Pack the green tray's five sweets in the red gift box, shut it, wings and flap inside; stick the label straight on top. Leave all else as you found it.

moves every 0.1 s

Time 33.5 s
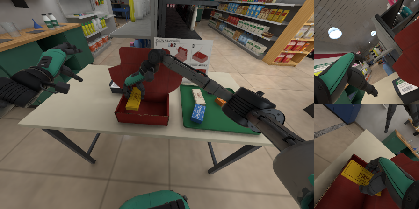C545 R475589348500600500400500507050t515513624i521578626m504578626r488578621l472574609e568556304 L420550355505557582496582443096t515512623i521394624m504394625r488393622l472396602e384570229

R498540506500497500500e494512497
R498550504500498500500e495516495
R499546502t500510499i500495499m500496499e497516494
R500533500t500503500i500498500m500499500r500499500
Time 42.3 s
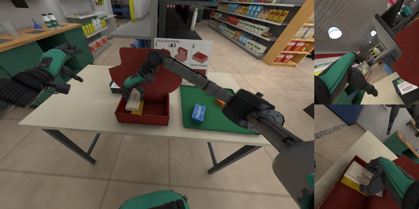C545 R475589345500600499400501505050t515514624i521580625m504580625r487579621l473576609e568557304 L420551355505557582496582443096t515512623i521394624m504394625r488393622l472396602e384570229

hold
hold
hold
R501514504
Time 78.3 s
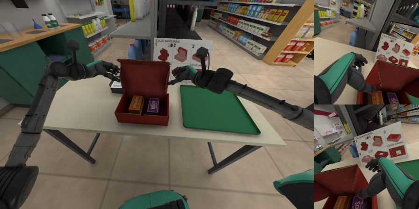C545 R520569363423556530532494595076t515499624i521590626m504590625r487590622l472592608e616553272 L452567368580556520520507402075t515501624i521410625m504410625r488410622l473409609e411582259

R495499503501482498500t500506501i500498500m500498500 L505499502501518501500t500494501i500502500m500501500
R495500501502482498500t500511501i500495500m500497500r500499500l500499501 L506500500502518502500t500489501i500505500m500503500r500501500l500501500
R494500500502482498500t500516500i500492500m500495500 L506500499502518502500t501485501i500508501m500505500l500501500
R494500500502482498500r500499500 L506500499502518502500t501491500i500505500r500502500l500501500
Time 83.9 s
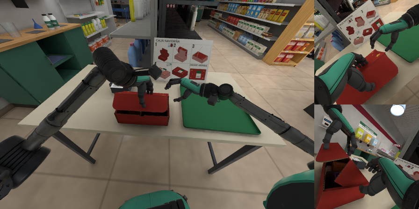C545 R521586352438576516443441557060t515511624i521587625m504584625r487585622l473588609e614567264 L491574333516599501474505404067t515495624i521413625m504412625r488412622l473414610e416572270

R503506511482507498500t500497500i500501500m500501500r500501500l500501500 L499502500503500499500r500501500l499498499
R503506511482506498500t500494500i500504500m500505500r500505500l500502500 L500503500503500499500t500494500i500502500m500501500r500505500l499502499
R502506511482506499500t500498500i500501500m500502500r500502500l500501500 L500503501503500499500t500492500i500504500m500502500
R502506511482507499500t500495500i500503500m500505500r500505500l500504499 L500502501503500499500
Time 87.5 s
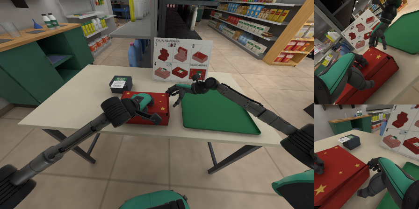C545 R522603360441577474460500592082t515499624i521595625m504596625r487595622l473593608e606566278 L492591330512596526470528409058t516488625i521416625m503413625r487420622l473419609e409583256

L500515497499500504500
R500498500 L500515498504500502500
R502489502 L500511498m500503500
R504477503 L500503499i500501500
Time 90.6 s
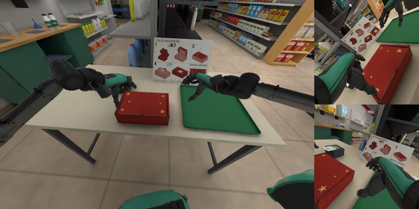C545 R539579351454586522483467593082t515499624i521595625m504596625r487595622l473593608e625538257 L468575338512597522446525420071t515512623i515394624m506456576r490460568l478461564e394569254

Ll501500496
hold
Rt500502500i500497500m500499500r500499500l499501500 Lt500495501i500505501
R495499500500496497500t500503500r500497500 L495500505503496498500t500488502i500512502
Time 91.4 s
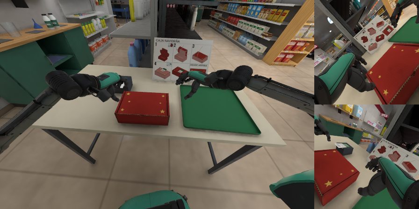C545 R532578350462591516460469586069t515505624i521588625m504591625r487590622l472590609e622545263 L461576346515591539463542417042t515493624i515415625m506456575r490460566l479461560e392572248

R482495499502485490500t500504500i500495500m500494500l500496500 L481502517512487494500t500486500i500513500
R482496499502485490500t500504500i500494500m500495500r500495500l500495500 L481502517511487494500t500488500i500512500
R482496499502485490500t500504500m500494500r500495500l500495500 L482503517511488494500t500490500i500505500
R481496499502485490500t500504500i500495500m500495500r500495500l500495500 L483503517511488495500t500493500i500504500
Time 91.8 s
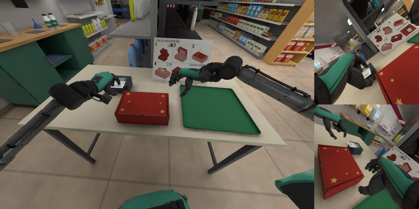C545 R524576350473596511437474574058t515510624i521582625m504584625r487583622l472584609e616552271 L452577354514582556483558420022t515479624i515428625m506456575r490460566l479461560e394578242

R481495499503485491500t500505500i500495500m500494500r500495500l500495500 L483503517512487494500t500498500i499503500
R481495499503486491500t500509500i500495500m500495500r500495500l500495500e482504522 L483502517512487494500i499501500
R482496499502486490500t500504500i500495500m500495500r500495500l500496500e482502522 L483503517511487494500t501492498i501509498m500500499r500500499l500500499
R487496499502490493500t500504500m500495500r500495500 L483502518511487495500t500499500i500501500m500501500r500500501
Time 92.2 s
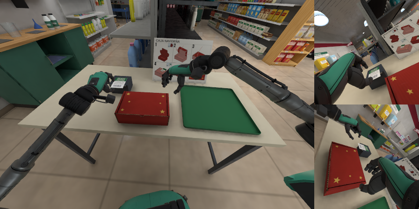C545 R517575350485598510420482557045t515516624i521576625m504578625r488577622l472578609e609554281 L444577362509570570503571429014t515474624i516433624m506456574r490460565l479461560e402588239

R494499500501495497500t500501500i500499500m500499500r500497500 L483503518511488495500t501492499i501508499m500500499r500500499
Rt500507499i500497500m500499500 L489501512509491496500t500501501i500498501m500500501r500500501
Rt500502500i500499500m500498500 Lt500502501i500498501
Rt500505500i500497500 L499500500i499496501
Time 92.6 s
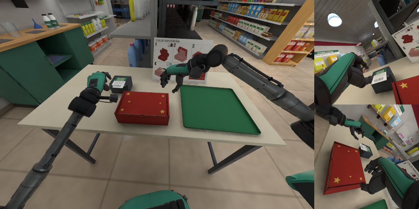C545 R516575350486598510419483555039t515520624i521574625m504575625r488575622l472577609e607554283 L440578366504563578514577437015t515474625i516432626m506457575r490460566l479461559e412595239

Rt500499500i500501500 L499499500
Rt500499500 Lt500501500
hold
hold
L500499501
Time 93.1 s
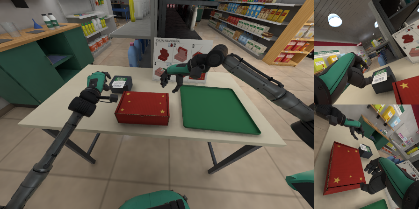C545 R516575350486598510419483556040t515520624i521574625m504574625r488575622l472577609e607554283 L440578366504563578514577437016t515475625i515431626m506457575r490460566l479461559e412595239

R500499499
hold
hold
L500518506500499500500
L500535513
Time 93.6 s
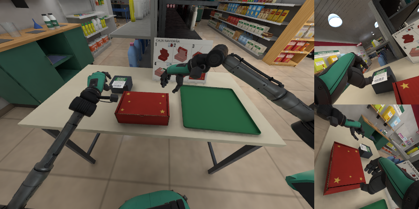C545 R516574350486598510419483556040t515520624i521575625m504574625r488575622l472577609e607554283 L439580368504563578514577437016t515475625i515431626m506457575r490460566l479461559e414596239

L500539518500499500500e520508504
L499532519e518505508
L500521520e516501512
L501511519t500496500i500504500e513498515
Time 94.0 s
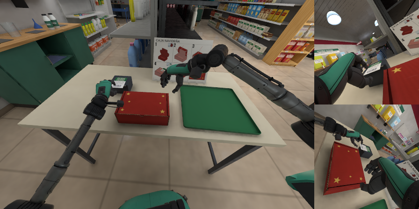C545 R516575349486598510419483556040t515520624i521575625m504574625r488575622l472577609e607554283 L439595376503563577515576437017t515475625i515431626m506457575r490460566l479461559e422598242

L501503516t500495499i500505499m500500499r500500499e508497514
L500501511t500497500i500503500r500499500e505498510
L500500506r500499500e502498506
R500499500 L500499502r500500501e501499502
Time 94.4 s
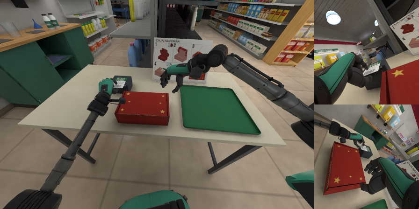C545 R516575349486598510419483556040t515520624i521575625m504574625r488575622l472577609e607554283 L439596381503563577515576437011t515472624i515435625m506457574r490460566l479461559e424597247

hold
Lt500497500i500504500
Lt500494500i501506500m500500501
Lt500494500i501507500r500500499
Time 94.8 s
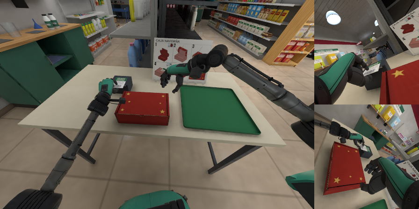C545 R516575350486598510419483556040t515520624i521575625m504574625r488575622l472577609e607554283 L439596381503563577515576437006t515468625i516438626m506457574r490460567l479461559e424597247

Lt500494500i501507500
Lt500495500i501506500
Lt500495500i501506500
Lt500495499i501506499
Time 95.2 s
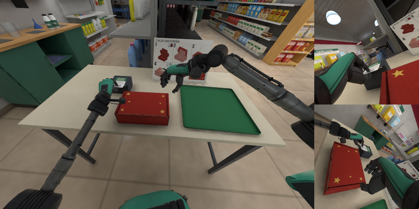C545 R516575350486598510419483556040t515520624i521575625m504574625r488575622l472577609e607554283 L439596381503563578515576437000t515463625i517445626m506457575r490460566l479461559e424597247

Lt500494499i500502499
Lt500496499i500505499
Lt500491497i501511496m500500498r500500499l500499499
Lt501488496i503517494m500500497r500500497l501500497
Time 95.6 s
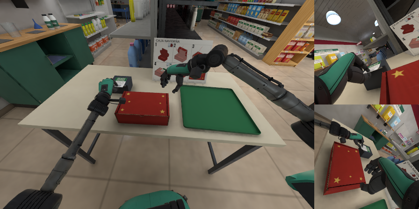C545 R516575350486598510419483556040t515520624i521575625m504574625r488575622l472577609e607554283 L439595381503563578515577437000t515461624i516446626m506457574r490460565l479461559e424597247

Lt501486495i503518493m500500497l501500497
Lm500500497r500500497l501499497
Li502516493m500500497r500500497l501500498
Lm500500497l500500498
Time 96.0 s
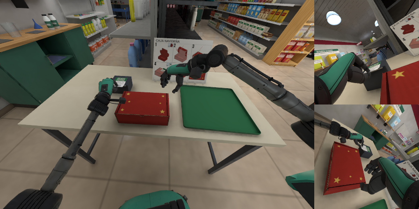C545 R516575350486598510419483556040t515520624i521575625m504574625r488575622l472577609e607554283 L439595381503563578515577438000t515459624i517447626m506456570r490460561l479460555e424597247

Lm500500497r500500497l500500498
Lm500500497l500500498
L500500499m500500497r500500497l500499498
L500494499
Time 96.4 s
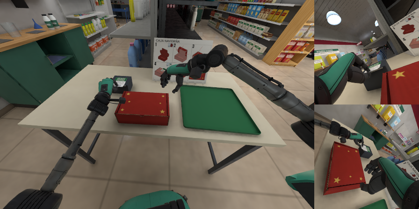C545 R516575350486598510419483556040t515520624i521575625m504574625r488575622l472577609e607554283 L439595381503563578515577438000t516459624i518446626m506456566r491460558l479460553e424597247

L500486498t501489496m500500497r499499498l500499499
L500480496
L500475492
L499468488t501493497i500509497m500499499r500499499l500499499
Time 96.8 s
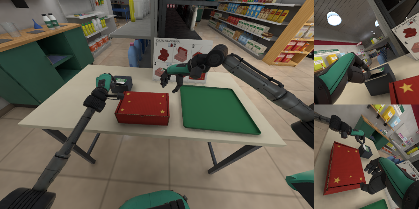C545 R516575350486598510419483556040t515520624i521575625m504574625r488575622l472577609e607554283 L439586379503563578515577437000t515459624i518449625m506456564r490459557l479459552e420595247

L499464483t501497499i500505499r500498499e479492496
L498467477t501495498i500506498m500499500l500499500e479493491
L497472471t502494498m500500501r500499500e481497485
L496480463502500500500t502492497i501507497e483501474
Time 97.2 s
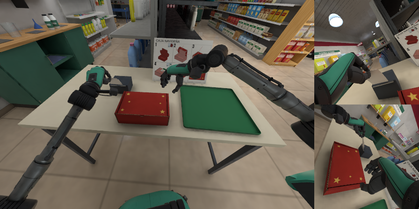C545 R516575350486598510419483556040t515520624i521575625m504574625r488575622l472577609e607554283 L438572368503562578515577438000t515460624i517449625m506456564r490458557l478458552e412593243

L495489455503500499500t502491497i501508497e484505464
L499494455503500499500t503490496i502510496m500499499r500499499
L507497459502500500500t503489496i502511495l500500499
L516498470502500500500t503487496i503513495
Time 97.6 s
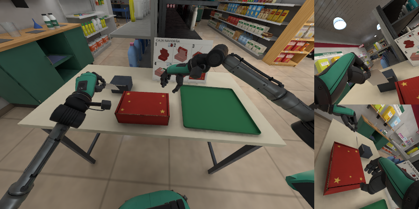C545 R516574350486598510419483556040t515520624i521575625m504574625r488575622l472577609e607554283 L440570350503559581515579441000t515459624i517449625m506455563r490457556l478458551e408595228

L523499480503500500500i502512495
L530500488503500500500
L535501493502501500500i500513494
L540501497502501500500e529511504
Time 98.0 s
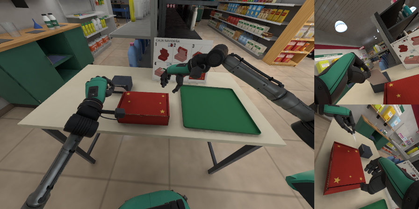C545 R516575350486598510419483556040t515520624i521575625m504574625r488575622l472577609e607554283 L451570346503557582515581444000t515459624i517449625m506455563r490457556l478458551e417601225

L543501499503500500500e532511506
L544501499503500500500
L544502499503501500500
L544501500e524504510
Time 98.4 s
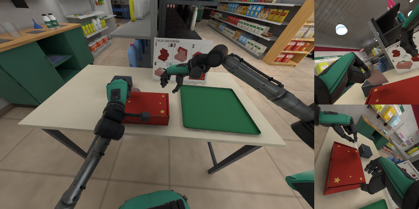C545 R516575350486598510419483556040t515520624i521575625m504574625r488575622l472577609e607554283 L471571345504553585515584447000t515459624i517449625m506455563r490457556l478458551e431605227

L543502499502501500500e511499516
L543501499503500500500e506496520
L540502499503500500500e505495521
L525501499e503497514
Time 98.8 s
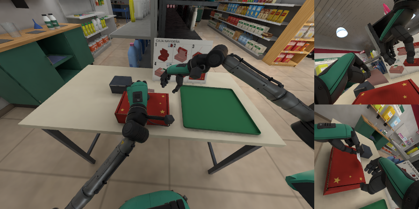C545 R516575350486598510419483556040t515520624i521575625m504574625r488575622l472577609e607554283 L489571346504550587515586450000t515459624i517449625m506455563r490457556l478458551e436604235

Le500499505
hold
L499499500
hold
hold
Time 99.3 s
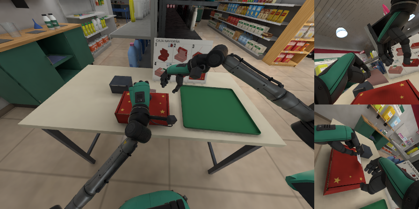C545 R516575350486598510419483556040t515520624i521575625m504574625r488575622l472577609e607554283 L489571346504550587515585450000t515459624i517449625m506455563r490457556l478458551e436604236

L500500500
hold
L499501500
hold
L500500500
hold
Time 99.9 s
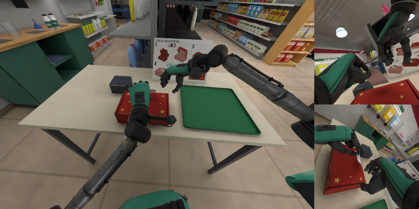C545 R516575350486598510419483556040t515520624i521575625m504574625r488575622l472577609e607554283 L489572346504550587515585450000t515459624i517449625m506455563r490457556l478458551e436604236

L500504500e496499501
L500512500e492499500
L499518497e493501495
L499519493e495502489
